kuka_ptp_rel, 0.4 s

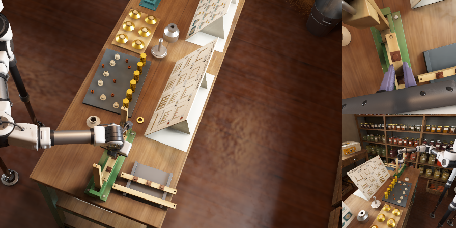R joints 62 93 -97 91 -78 78 -63, 769 -128 872, 0 17 -99, 100 -1 0, 19. Torso joints 639. Base. Camera 1015 -739 2404, -6 49 -87, 94 32 12

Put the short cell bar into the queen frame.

PTP_REL {A1 1.90, A2 0.16, A3 -0.19, A4 3.24, A5 -0.36, A6 -0.56, A7 1.28}
GRIP(9.6)
